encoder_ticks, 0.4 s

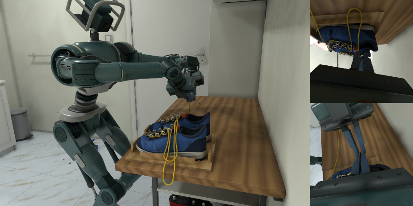R joints 91 40 -93 93 -66 46 -50, 532 -43 174, 17 70 -70, 98 -3 21, 4. L joints 79 32 -78 93 94 -50 -42, 533 -14 170, 22 -70 -68, 95 0 31, 11. Torso joints 312. Base. Camera 802 -1015 435, -39 88 -27, 92 40 -3
3089,2508,984,3109,1298,2576,1479,4,2947,2417,1160,3109,3113,1474,1568,11,312,0,0,2048

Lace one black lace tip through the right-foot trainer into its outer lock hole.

3114,2489,981,3096,1276,2638,1407,0,2925,2476,1181,3124,3145,1462,1511,32,312,0,0,2048
